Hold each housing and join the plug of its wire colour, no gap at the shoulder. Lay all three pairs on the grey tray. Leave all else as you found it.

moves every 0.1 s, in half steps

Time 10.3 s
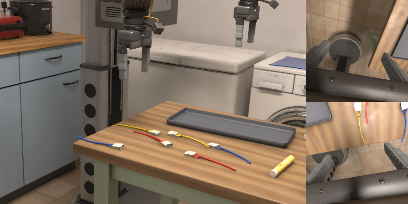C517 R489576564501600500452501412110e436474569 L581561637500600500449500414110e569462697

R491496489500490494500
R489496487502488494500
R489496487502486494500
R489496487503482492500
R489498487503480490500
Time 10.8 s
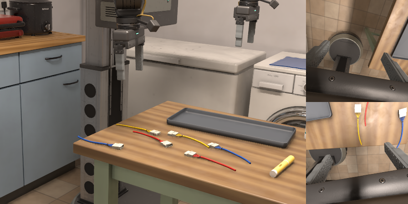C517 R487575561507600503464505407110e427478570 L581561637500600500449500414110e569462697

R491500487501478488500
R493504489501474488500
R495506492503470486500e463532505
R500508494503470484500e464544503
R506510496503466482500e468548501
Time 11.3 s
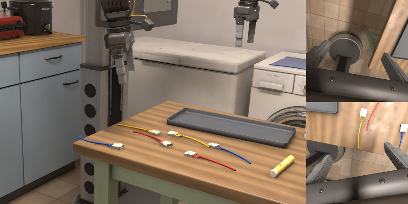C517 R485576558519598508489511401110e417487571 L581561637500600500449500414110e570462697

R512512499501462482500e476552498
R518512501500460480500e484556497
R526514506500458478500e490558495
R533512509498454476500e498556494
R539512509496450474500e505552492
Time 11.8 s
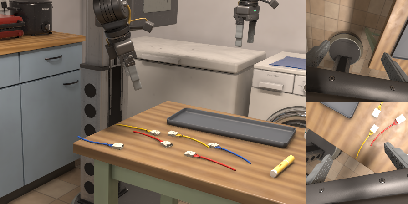C517 R491580559532593519529509405110e413501570 L581561637500600500449500414110e570462697

R547508512494448473500e513552487
R555506514492446471500e523552484
R561500515490446471500
R561500515488444471500
R563498515486444471500e544534481 Le498500500
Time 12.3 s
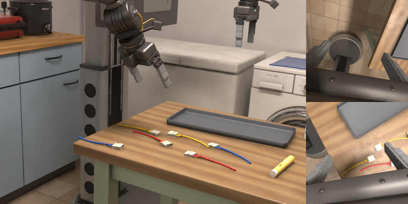C517 R505581562543585531571490431110e420515566 L581561637500600500449500414110e569462697

R563500511484446473500e550522478
R564502507482444476500e562516477
R558510505481448482500e568512475 L500500502
R546518498481454488500e564504481
R537524489480458494500e568494481
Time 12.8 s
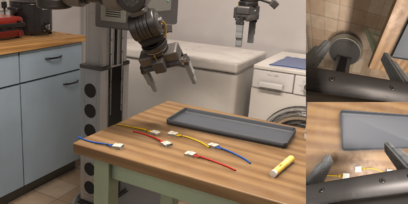C517 R520583564541582539591468474110e435519561 L581561637500600500449500414110e569462697

R528526480478462498500e566488483
R522522472476462502500e565478489
R515514467476464504500e561468489
R511506461473466506500e557464493
R506500454473468506500e552462498
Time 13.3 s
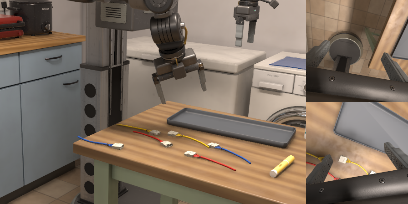C517 R526588556526591533594468514110e452512558 L581561637500600500449500414110e569462698

R498492450473472508500e544460500
R495484443473474510500e544456502
R491478443475474510500e536454503
R486474445477476510500e530456504
R482470448479480510500e526456506
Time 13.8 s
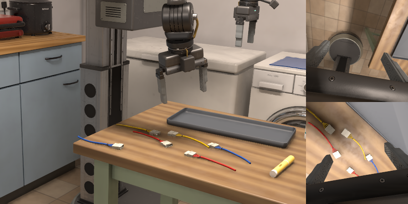C517 R524583541513598516588481543110e463501559 L581561637500600500449500414110e569462697

R478470452481482511500e521456508
R477470456485484509500e515464507
R479470462487488509500e511470507
R479474466489490509500e509472507
R480476472489492507500e508478505
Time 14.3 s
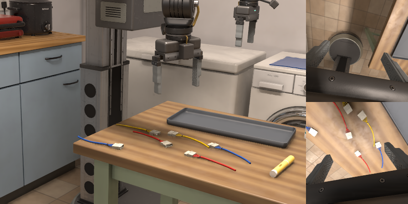C517 R518576530503600504583495556110e467492560 L581561637500600500449500414110e569462697

R484480479492494505500e504482504
R487486485496496504500e504486504
R493492491498496502500
R498496498498498502500
R500498500
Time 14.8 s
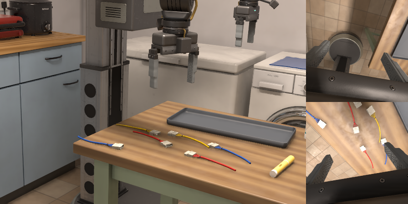C517 R515573526500600500580500560110e467488561 L581561637500600500449500414110e569462697

hold
hold
hold
R500506502 L496500500496498500500
R500518502 L492500497492496499500
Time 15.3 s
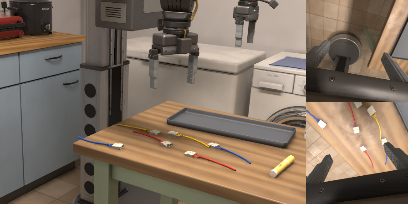C517 R515573526500600500580500560110e467489561 L581561637500600498450499413110e570462698

R500542500 L480500496480490498500
R500568500500500500460 L465500491466482499460e552492546
R500594502500502500460e503558488 L453500488454476500460e566496555
R502606502500502498460e505574488 L447498488448474504460e556500551
R500602500500500498460e505570492 L443496487443474505460
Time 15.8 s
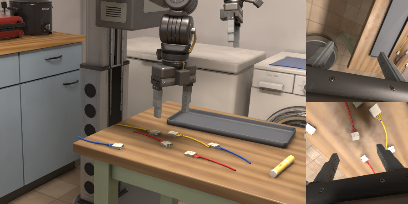C517 R516595527500600501581500559073e469501559 L570561634503593463467466412087e581460708

R496584500500500500460e506552495 L441494485441474509460
R498554500498500500464e506532498 L439492485441476511460
R500526500 L443492487441478513470
L441492489441480515500
L445488489442482517500
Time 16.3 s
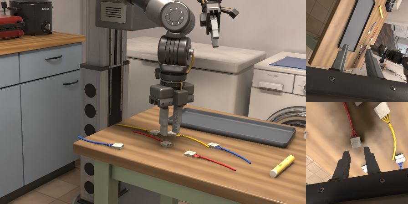C517 R515605526500600500581500559029e471509559 L554559631506562421491422438036e589468710

R500500500 L448490492449486516500
L456492492455490514500
L472496496471494510500e542598501
L490498499486496505500e528564506
L496498500492498501500e516536505
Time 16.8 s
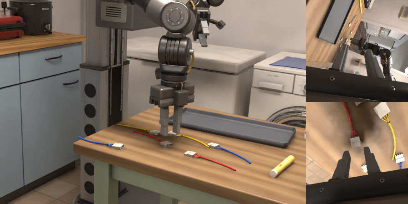C517 R516605526500600500581500559029e471508559 L546558630507538408503408462036e598490708

hold
hold
hold
R500504502
R500510502e498512498
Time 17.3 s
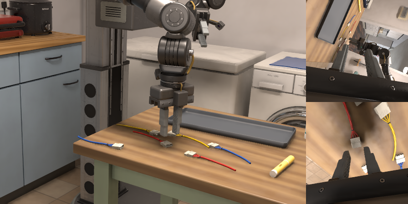C517 R515606527500600500581500559029e471509559 L546558630508537407503407463036e599492709

R500524502e500526500 Le500500500
R500536500
R498538500
R500530502 L500500500
R502516502
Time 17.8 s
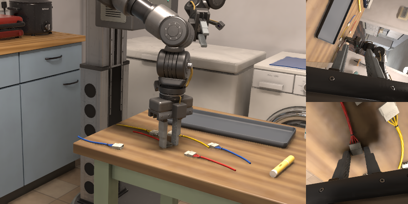C517 R515615527500600500581500559029e472515559 L546558630508537407503407463036e599492708

R502506500500500498470
R500500500
hold
hold
hold
R500492500
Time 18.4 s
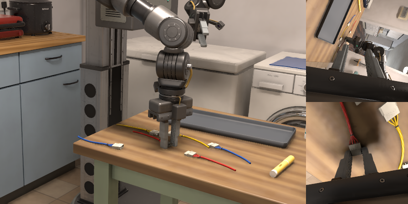C517 R515615527501600500581500559022e472515559 L546558630508537407503407463036e599492708

R500482500
R500456502
R500430504
R503410514502508502500
R508408531504520502500
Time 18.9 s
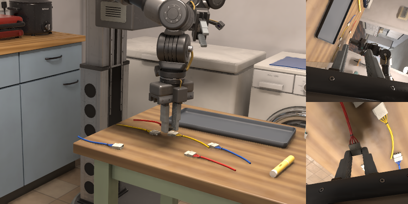C517 R515601528501600500582499557022e468508558 L546558630508537407503407463036e599492708

R515418557508540503500
R521438584512556505500e494460504
R526452604514568505500e502456504 Le500500502
R529460615515576507500e507458507
R528462619515578509500e512470505 Le502502502
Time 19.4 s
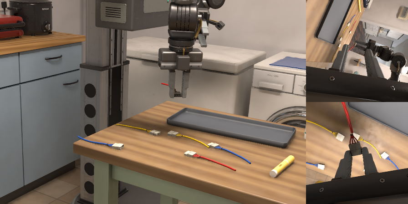C517 R521585550500600509600499509022e466498559 L546558630508537407503407463036e599492709

R528464619515578511500e516474505
R528464619517578513500e520476506
R528464619517578515500e524482506
R529464617515576517500e529480508
R530464619514576519500e535474511
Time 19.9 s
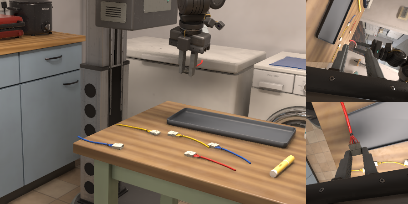C517 R529575580499598522581514443022e471491561 L546558630508537407503407463036e599493709

R530462619514574521500e539478511
R530462621514574523500e543486512
R528460623514572525500e545490512
R528460627514568523500e547490514
R525460618512552519500e549492516
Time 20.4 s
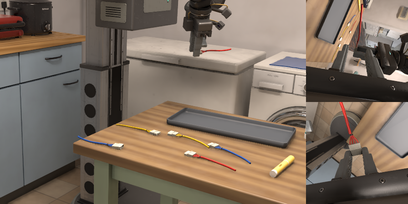C517 R536565612498594533525533409022e482487564 L546558630508537407503407463036e599492709

R519464606509536515500e549494516
R513470583505518508500e543496516
R509478559e531492513
R505488537502502500500
R503494518
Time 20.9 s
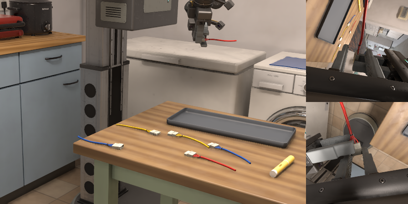C517 R540558631497593537508537407022e492484568 L546558630508537407503407463036e599492709

hold
R500498502
hold
hold
R500502502
R500502502500502498500 L500500500500500500484
